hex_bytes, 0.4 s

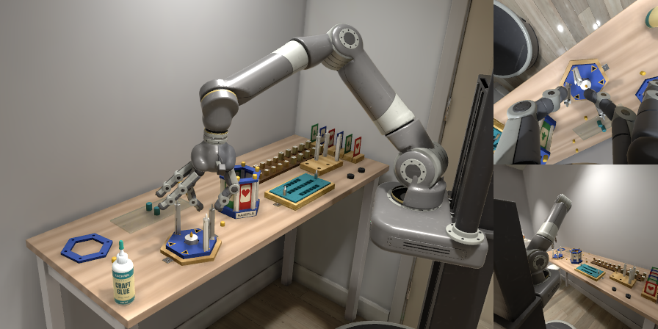R -70 628 1167, -7 100 -1, -98 -7 -20, 28, tips 0 -27 176, 30 122 160, 0 25 178, -30 125 156. Base. Camera 788, 2 40 91, 100 -4 0

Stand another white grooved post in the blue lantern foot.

4A15687268137EA9B3D0C800800800800800800800800800800800800800800800
